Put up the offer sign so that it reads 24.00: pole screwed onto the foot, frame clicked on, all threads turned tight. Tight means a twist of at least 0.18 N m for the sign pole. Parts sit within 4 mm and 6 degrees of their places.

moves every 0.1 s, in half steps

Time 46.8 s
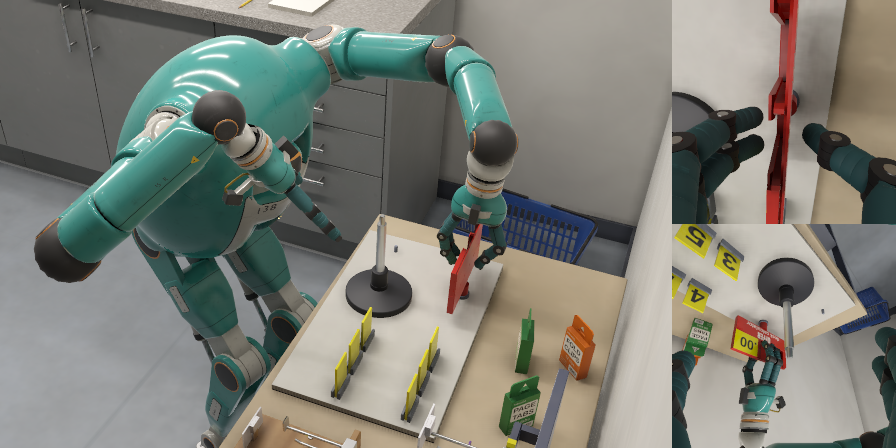C536 R493676508551582526454500589126t500424645i512574647m488575646e406676480 L561717522494600503591507460028t500522646i512477647m488478647e557658595

L500542500t500495500i500506500m500505500
L500528500t500495500i500506500m500505500
L500516500t500495500i500506500m500505500
Lt500495500i500506500m500505500
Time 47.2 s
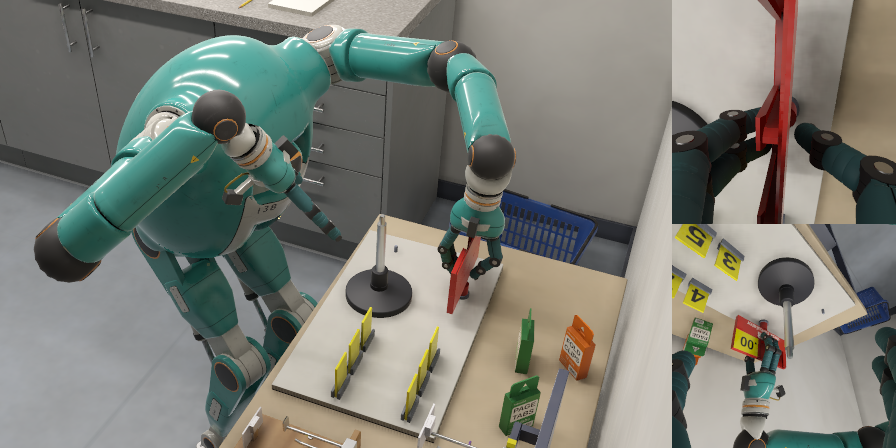C536 R493676508551582526454500589126t500424645i512574647m488575646e406676480 L561723523494600503591507460015t500516646i512485647m488484647e558661595

Lt500495500i500506500m500505500
Lt500495500i500506500m500505500
Lt500495500i500501500m500506500
Lt500494497i500506497m500505498
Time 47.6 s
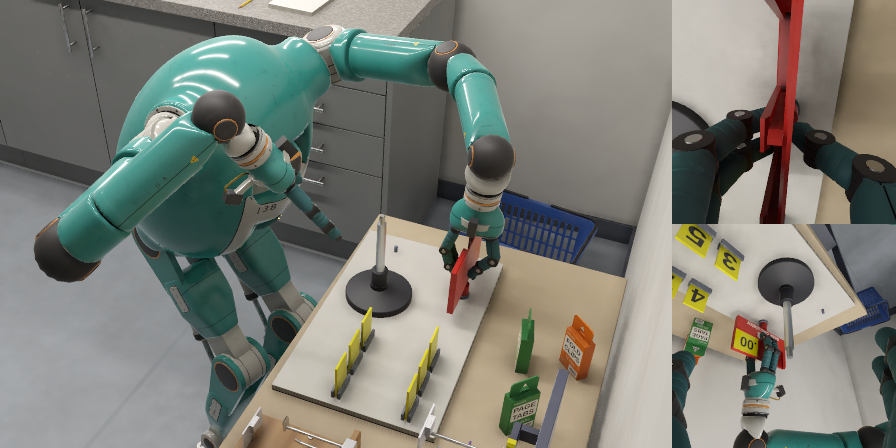C536 R493676508551582526454500589126t500424645i512574647m488575646e406676480 L561723523494600503591507460008t500512646i512487648m488488648e558661596

L501502498501500498500t500483491i500514493m500513494
Lt500474484i500523489m500520489
L500500500t500472482i500524488m500522488
Rt500505500i500496500m500495500 L502498501t500472483m500522488
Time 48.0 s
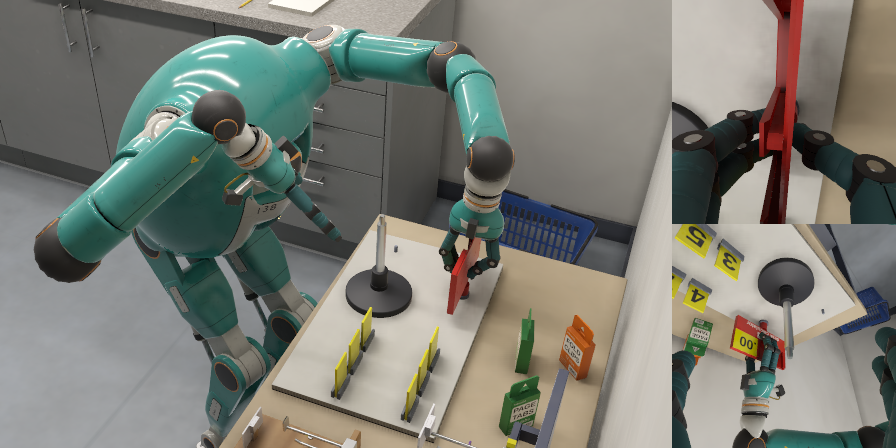C536 R493676508551582526454500589126t500425645i512574647m488574646e406676480 L561724522495600503591506460005t500510645i512489646m488489646e558661595

Rt500513500i500488500m500487500 L500490500m500522489
Rt500512500m500488500 L498478499
Rt500510500i500489500m500489500 L493458501
Rt500507500i500489500m500490500 L482438500
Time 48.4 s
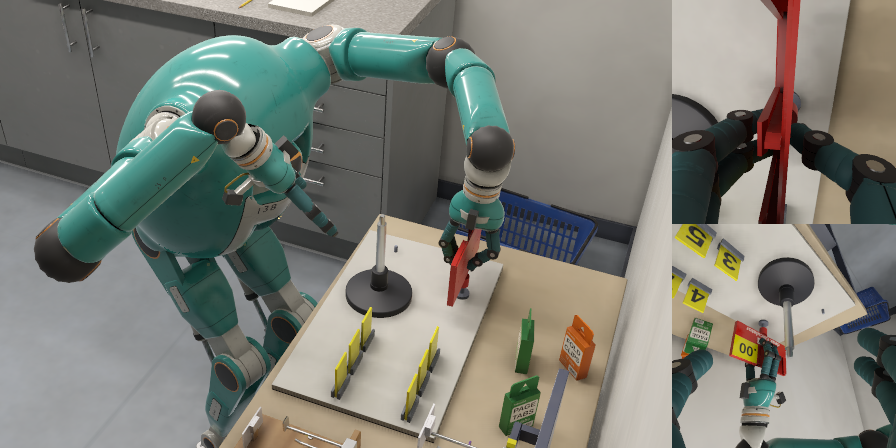C536 R493676508551582526454500589104t500439646i512560647m488560647e406676480 L560717522495600503592506460005t500510645i512489646m488489646e558659595

Rt500506500i500496500m500495500 L464418500
Rt500505500i500496500m500495500 L448406502
Rt500498501i500498500 L437396501
Rt500508501i500488500m500488500 L436396500
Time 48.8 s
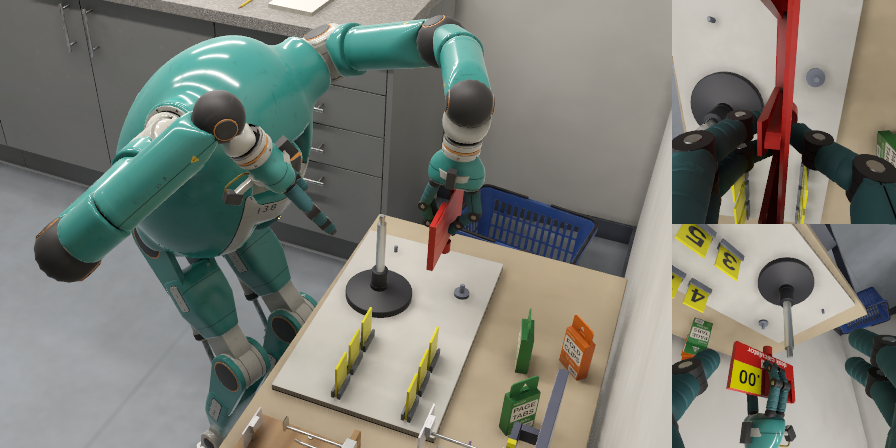C536 R493676508551582526454500589094t500443646i512555647m488554647e406676480 L550699522495600503592506460005t500510645i512489646m488489646e553649595

Rt500502500i500498500m500499500 L433398501
Rt500505500i500497500m500497500 L428406501500502500500
Rt500499499i500504500m500504500 L420432499
Rm500503500 L416460499
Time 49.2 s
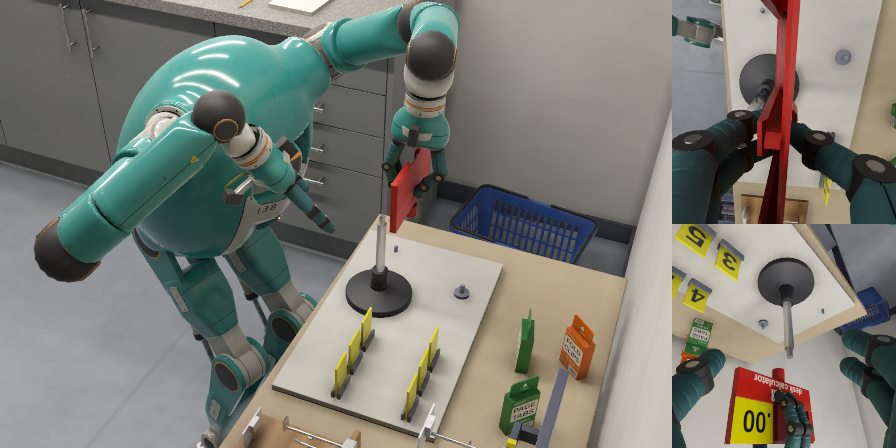C536 R493676508551582526454500589087t500447646i512551647m488551647e406676480 L532679522495600503591506459005t500510645i512489646m488489646e543639593

L431488500
L451500501
L475504501
R500500500
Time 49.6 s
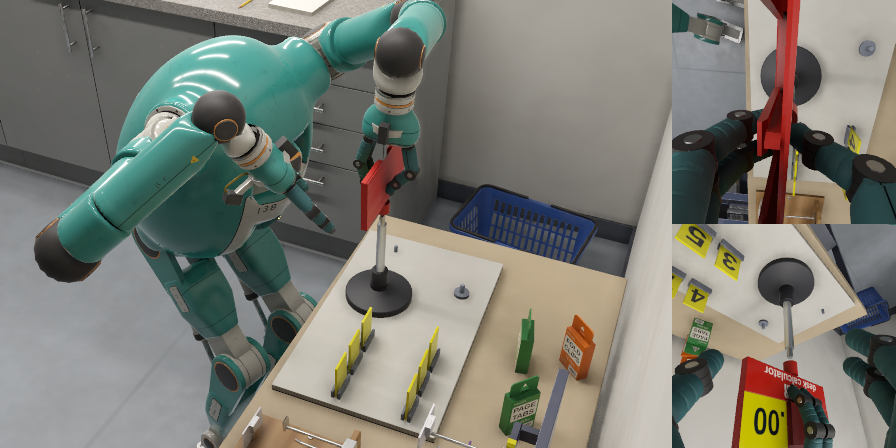C536 R493676508551582526454500589090t500446646i512552647m488553647e406676480 L523678522495600503591506459005t500510645i512489646m488489646e540637592

hold
hold
L501502498499500502500
L500508500499498502500
L502516501499498502500
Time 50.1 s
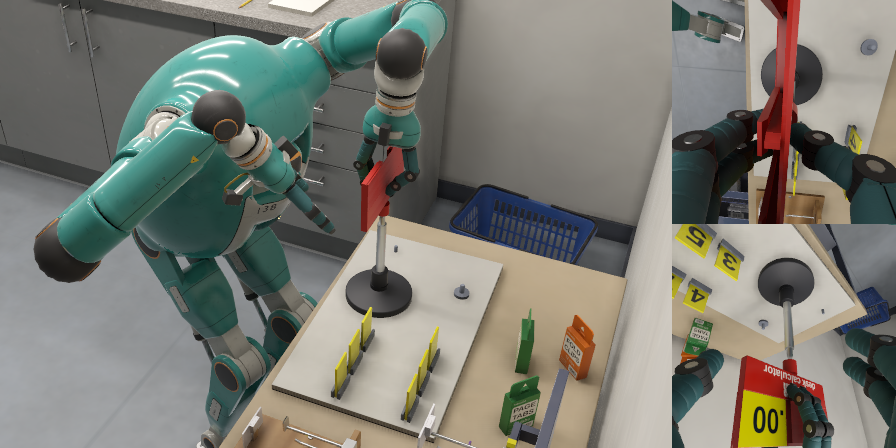C536 R493676508551582526454500589090t500446646i512553647m488553647e406676480 L523679522494600502591506460005t500510645i512489646m488489646e540637593

L504522502499498502500
L502524501
L500524500
L500522500
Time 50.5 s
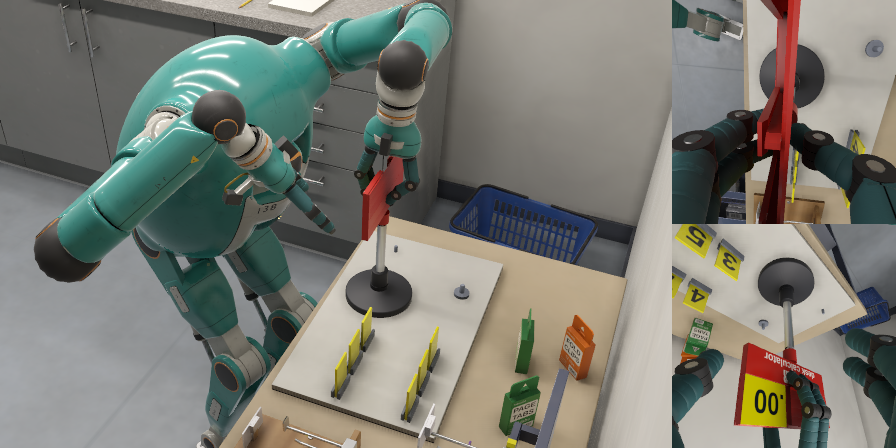C536 R493676508551582526454500589090t500446646i512553647m488553647e406676480 L524684522493600502592507461005t500510645i512489646m488489646e543639593

L500520500
L500524500
L501530498
L501532498
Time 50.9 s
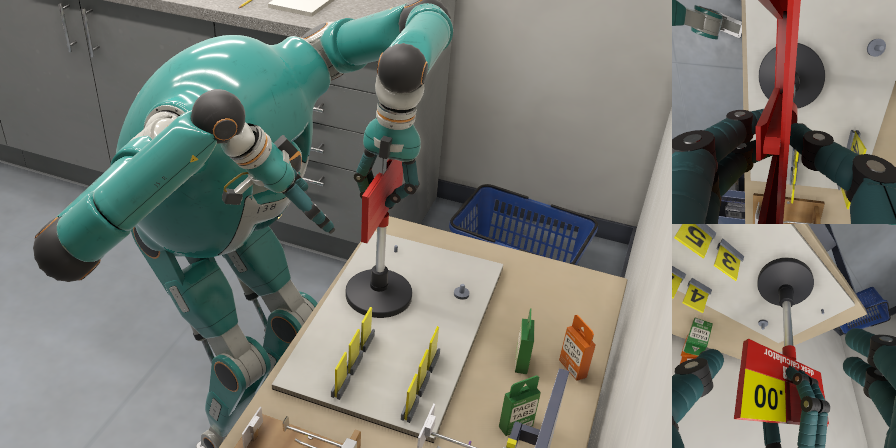C536 R493676508551582526454500589090t500446646i512553647m488553647e406676480 L523685522493600501592507461004t500510644i512489646m488488646e544639594

L501532498
L501532498
hold
L501532498
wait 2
L501528498
L501522498
L501512498
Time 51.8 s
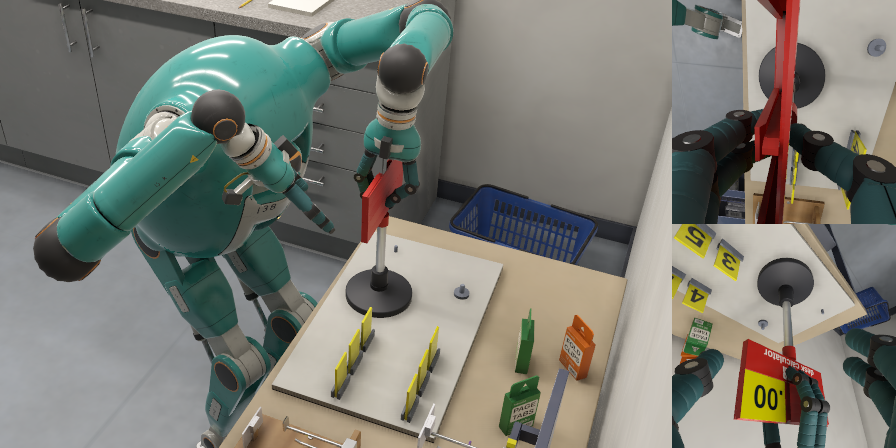C536 R493676508551582526454500589090t500446646i512553647m488553647e406676480 L524685522493600501592507461004t500510644i512489646m488488646e544640594

L501502498
L501498498
L501494498
hold
hold
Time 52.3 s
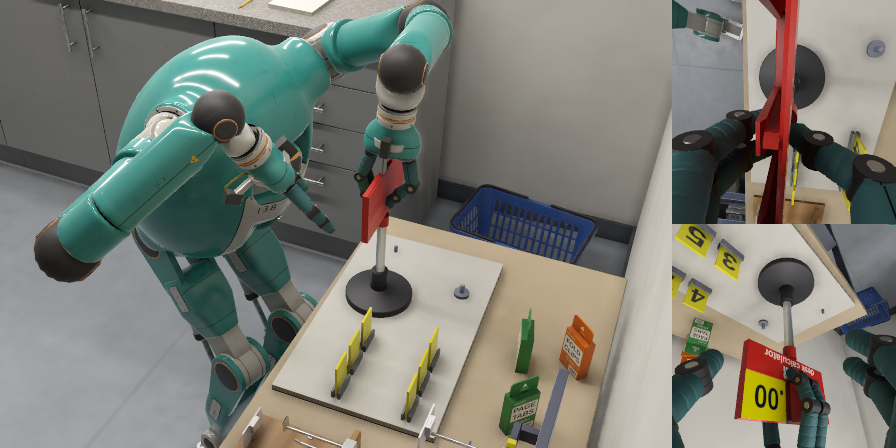C536 R493676508551582526454500589090t500446646i512553647m488553647e406676480 L524685522493600502592507461005t500510644i512488646m488488646e543639593

R501506494504510506500t500506500i500497500m500497500 L501498498t500479489i500519492m500517492
R504512487510522511500t500514500i500489500m500489500 L501500498t500493497i500507498m500506498
R508522475517540519500t500512500m500489500 Lt500501500i500499500m500499500
R512530466522554528500i500489500m500489500 L501502498t500502500i500498500m500498500
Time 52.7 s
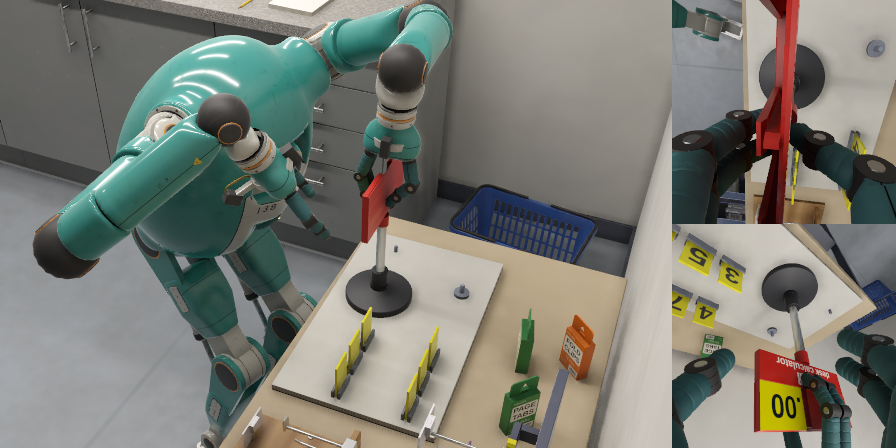C536 R493678505548584524469490595071t500457646i512545647m488545647e406674480 L524685522493600502592507461007t500511645i512487647m488487647e543639593

R513532460525562532500t500503500i500489500m500488500 Lt500503500i500497500m500497500
R514534458523568531500t500503500i500488500m500488500 L501500498t500504500i500496500m500496500
R514536458521572530500t500506500i500488500m500488500 L501486498t500513500i500488499m500488499
R513534460519572529500t500511500i500487500m500488500 L500468500t500520501i500481500m500481500
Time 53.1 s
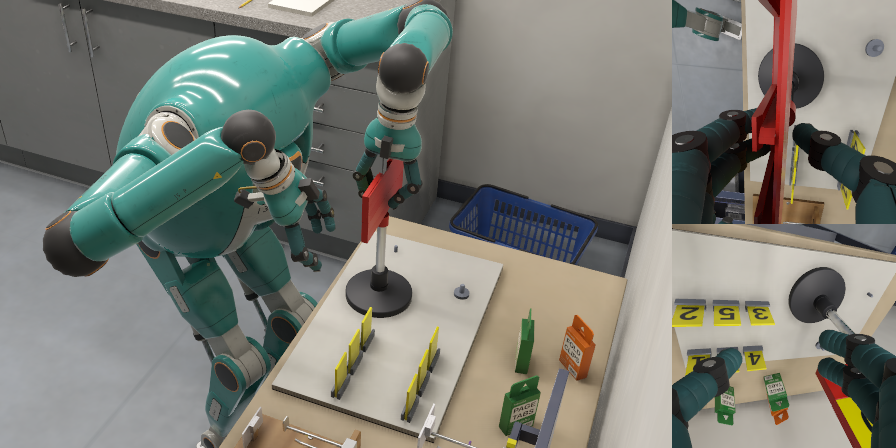C536 R496686496538591518522472594054t500461646i512532647m488532647e411672479 L524684522493600502592507461019t500517645i512482647m488482646e543639593

R514534458518572527500t500512500i500494500m500494500 L497448501499500497500t500526501i500476500m500475500
R514534458515574525500t500512500i500494500m500494500 L496434503t500528500i500473500m500473500
R513536460513576524500t500504499i500495499m500496499 L495428506496498494500t500527500i500474500m500474500
R513534460511576523500t500512496i500487496m500487496 L497430516492492494500
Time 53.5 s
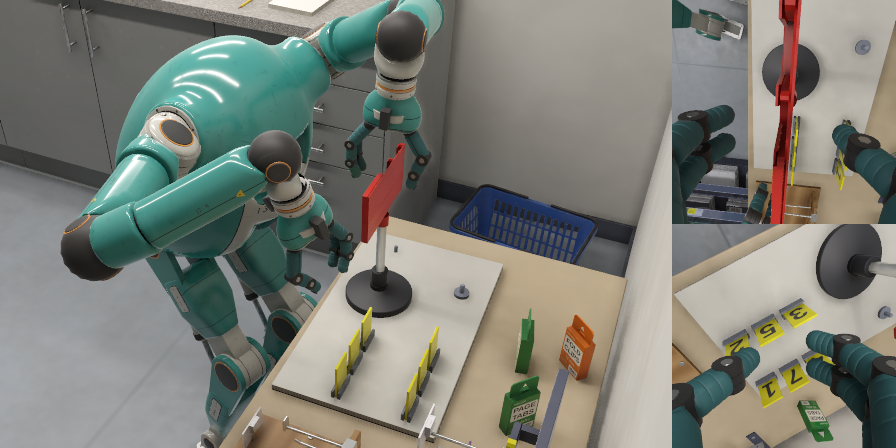C536 R499693486528595511572472563032t500474646i512523647m488523647e418674478 L523671522496600500592504461081t500549646i512452647m488452647e537634593

R513532464507568521500t500504499i500497499m500497499e526502497 L493446537486482493500
R513528469505560518500t500512497i500492498m500492498e528498498 L493464556479472492500
R512526470504558515500t500498502i500505502m500505502 L491474569472466493500e552450605
R509526471503556512500 L489484577467462495500e557466612
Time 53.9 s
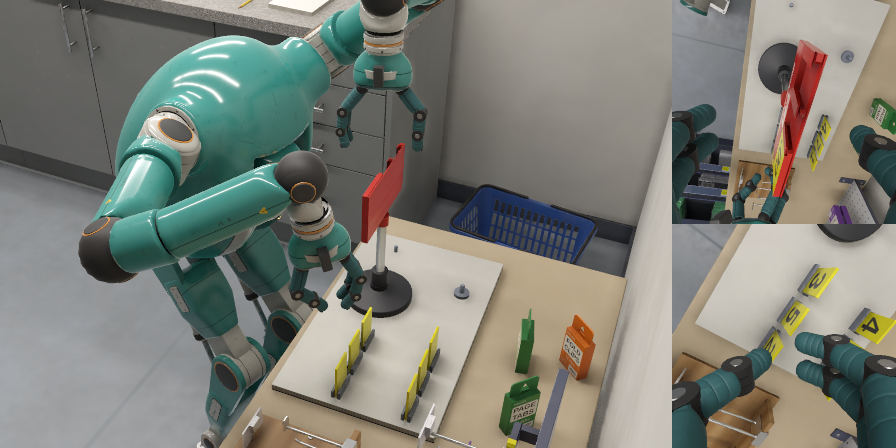C536 R501699479519598506595480526017t500482643i512516645m488516645e424674477 L522662531502599488597495476099t500558646i512443647m488443647e545624609

R507526472501554512500 L487488582465460499500e563490604
R509538471498556513500 L485494591462458501500e564510598
R511552468498560513500i500501500 L485494599454454502500e554512608
R509556473497554510500 L487498591457458506500
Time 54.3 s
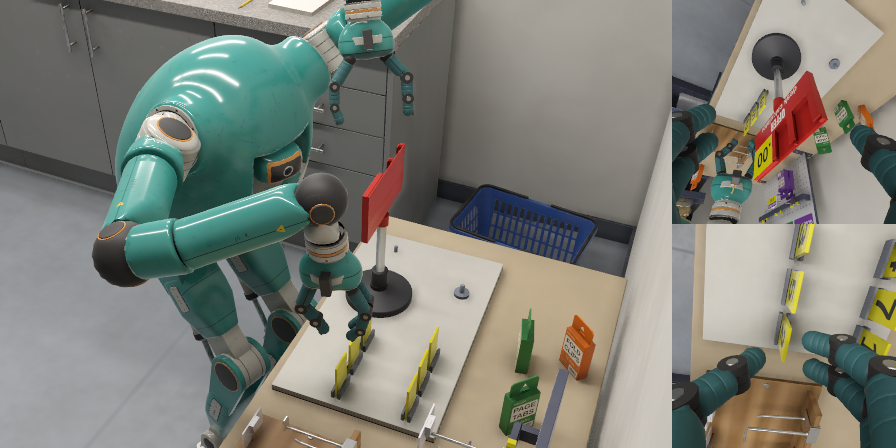C536 R504708472509600500597491478027t500478645i512521647m488522647e428676477 L519658551512589457599493514099t500559646i512443647m488442647e558624633

R506542483497536507500 L489500568470470508500
R503526488498520504500 L492502539484482506500e510504538
R501512494 Le508506506
R501504498500502500500 L500502500
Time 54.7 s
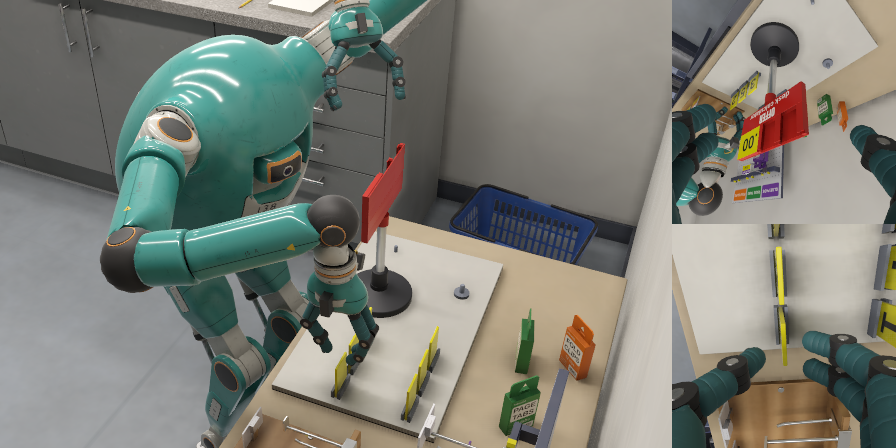C536 R504714469506600498592494461027t500478645i512521647m488522647e430678477 L517658561517582446596500529099t500559646i512443647m488442647e560624644

R500500500
L499500502500500500500
hold
hold
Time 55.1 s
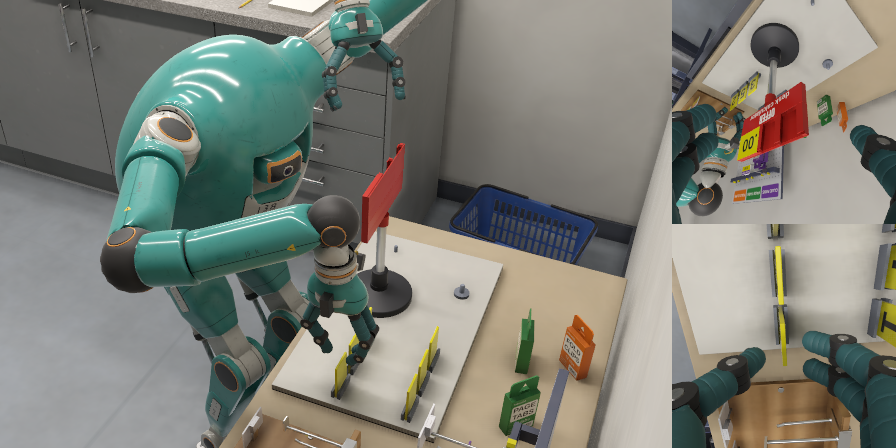C536 R504714469506600498592494461027t500478645i512521647m488522647e430678477 L517658561516582446596500529099t500559646i512443647m488442647e560624644

R500506500t500505500i500495500m500495500
R500512500
R500516500501498498500t500505500i500495500m500495500
R500516500499498497500t500505500i500495500m500495500
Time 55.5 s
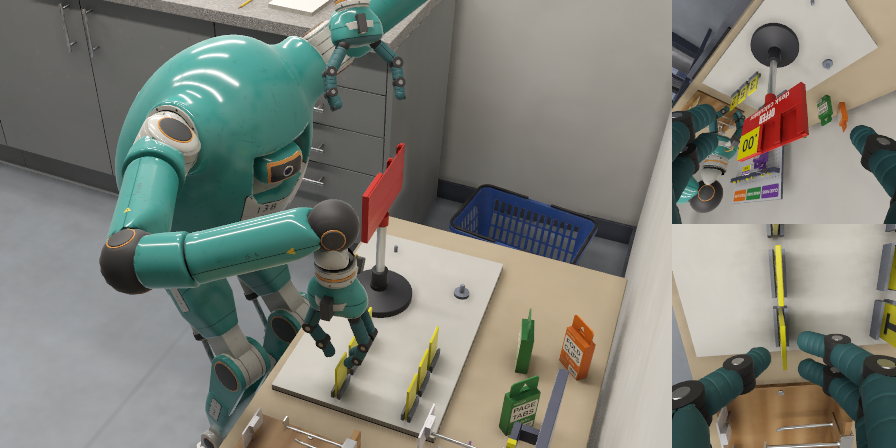C536 R504716469506600498592494461018t500482645i512517647m488517647e429679477 L518658561516582446596500529099t500559646i512443647m488442647e560624644

R500516500t500505500i500495500m500495500
R500516500t500505500i500495500m500495500
R500514500t500505500i500494500m500495500
R500510500t500505500i500495500m500495500
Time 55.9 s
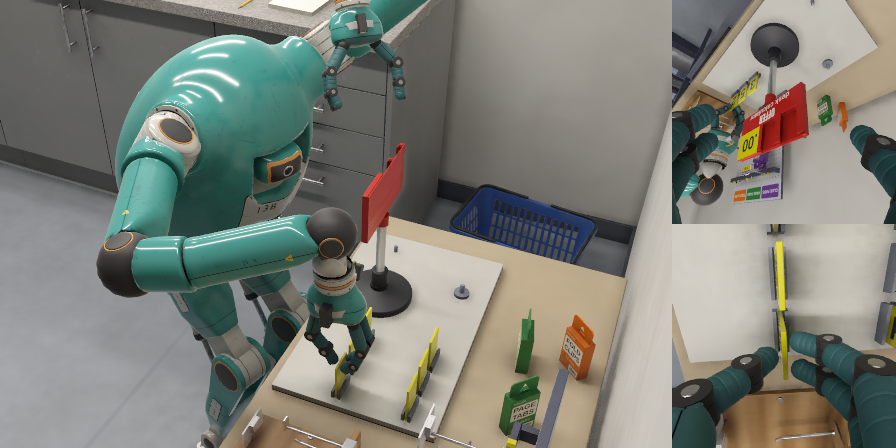C536 R504719469507600497592493461007t500488645i512512647m488512647e428680476 L517658561516583446596500529099t500559646i512443647m488442647e560624644

Rt500505500i500494500m500495500
Rt500505500i500494500m500495500
Rt500505498i500496498m500496498
Rt500516492i500488494m500488494
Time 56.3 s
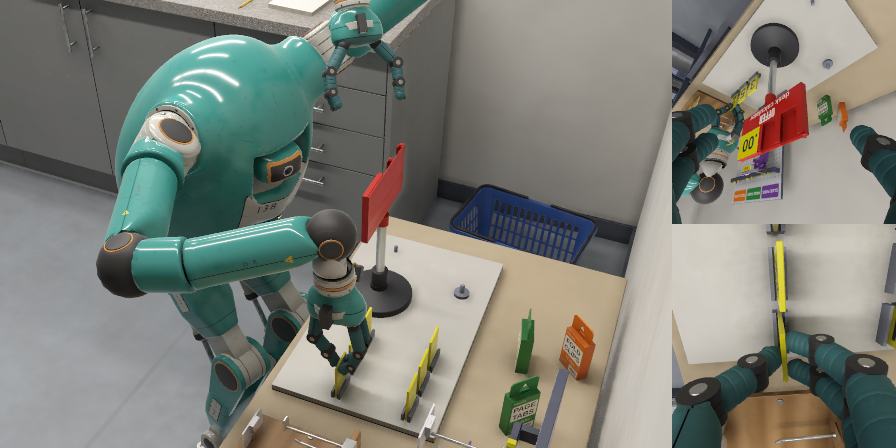C536 R504720469507600497592493461000t500491646i512508647m488509647e428680476 L517658561516583446596500529099t500559646i512443647m488442647e560624644

R500500500t500525484i500480488m500480489
R500490500t500528481i500477487m500478488
R499476502i500477487m500477488
R501448503t500527483
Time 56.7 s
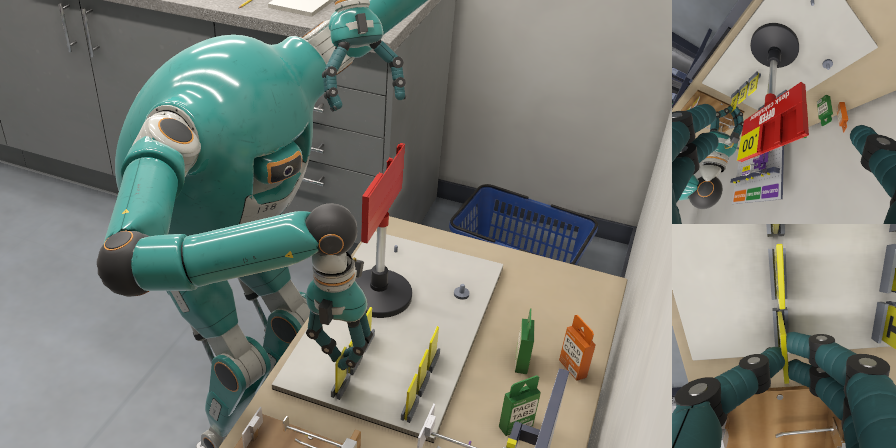C536 R504716469507600497592493461000t500493645i512507646m488508646e429680476 L517658561516583446596500529099t500559646i512443647m488442647e560624643

R503422508e514462502
R507402521e517432506
R512392535e521416512 Le500500500
R515390543e523414518
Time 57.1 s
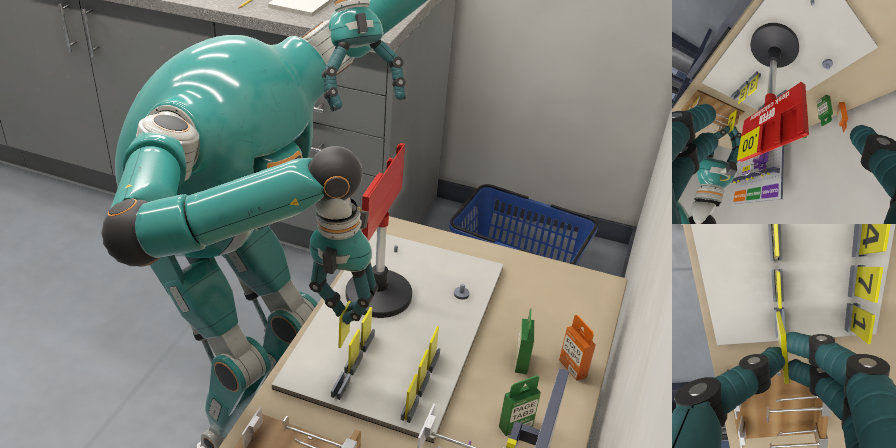C536 R506698473507600497592493461000t500493645i512507646m488508646e432667478 L517658560516583446596500529099t500559646i512443647m488442647e560624643

R518392551e524414523
R520392556e525408530
R520392556e525408536 L500500500
R520392556e528410543
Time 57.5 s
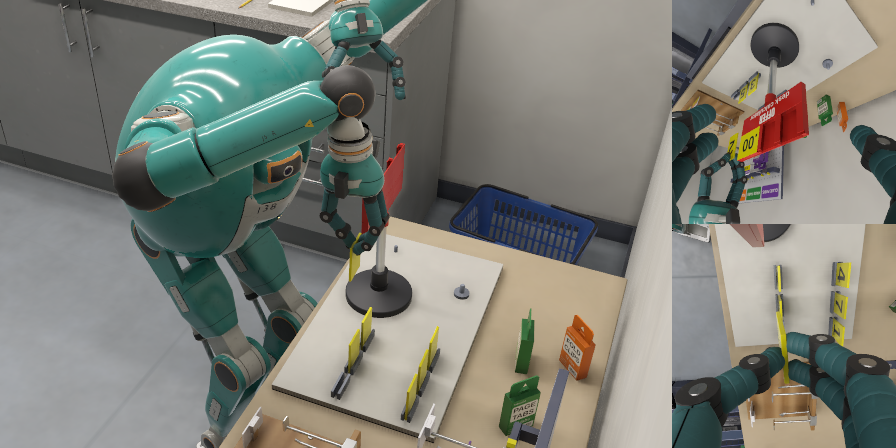C536 R509675485507600497592493461000t500493645i512507646m488508646e438647484 L517658560516582446596500529099t500559646i512443647m488442647e560624643

R518392555e529420545
R519396558e538434545
R521406561e543448545
R526432575e542458542
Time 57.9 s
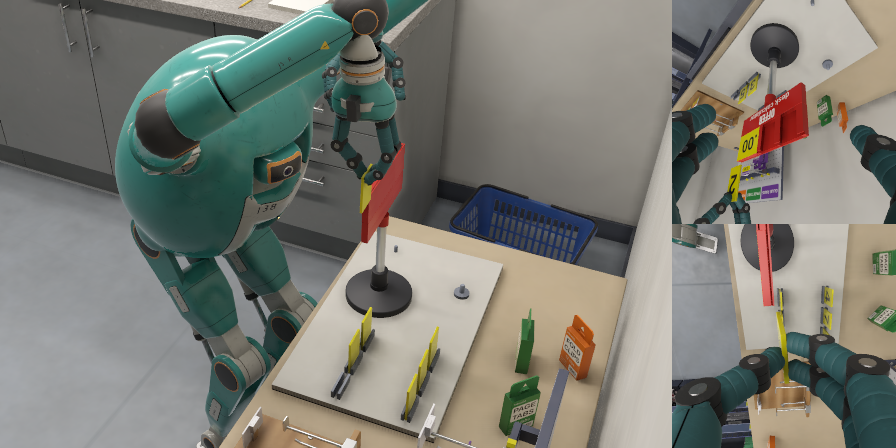C536 R514651500507600497592493461000t500493645i512507646m488508646e446633494 L518658560516583446596500529099t500559646i512443647m488442647e560624643

R531458588e539466539
R537484602e538474536
R539502612501500498500
R537508611
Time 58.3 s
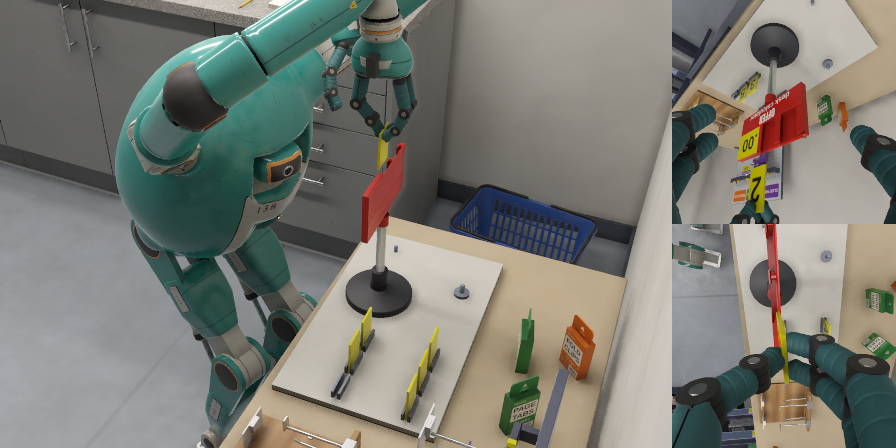C536 R521648522507600497592493461000t500493645i512507646m488508646e455626502 L517658561516583446596500529099t500559646i512443647m488442647e560624643

R535508601
R528506576
R519504549
R507502523
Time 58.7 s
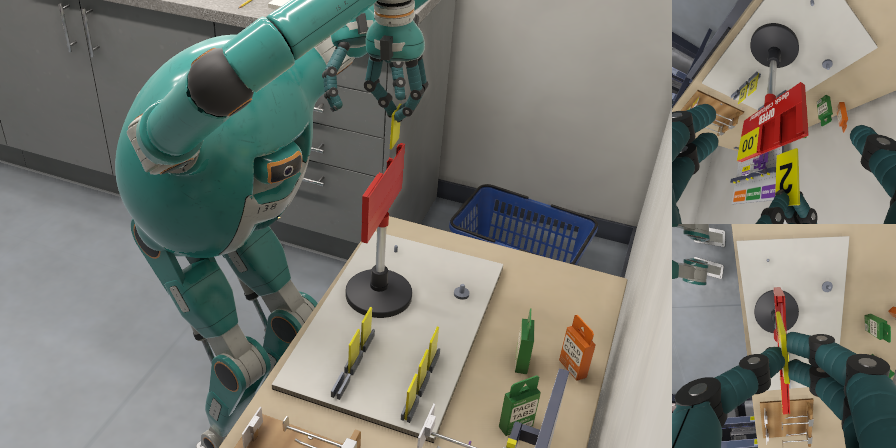C536 R527649537507600497592493461000t500493645i512507646m488508646e462624509 L518658561516583446596500529099t500559646i512443647m488442647e560624643

hold
hold
R501500498
hold
R500502500498500499500
